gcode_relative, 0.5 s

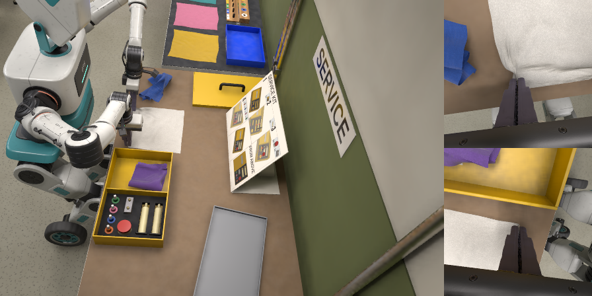R 303 -129 21, 0 13 -99, -100 2 0, 2. L 299 68 21, -7 -10 -99, 3 -99 10, 2. Base. Camera 505 -1041 1131, 12 63 -77, 99 -3 13

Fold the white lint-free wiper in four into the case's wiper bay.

T1 G91 G1 X-0.1 Y0.4 Z-0.1 A0.0 B0.0 C0.0 S0.0
T2 G91 G1 X0.0 Y0.0 Z0.0 A0.0 B0.0 C0.0 S16.0
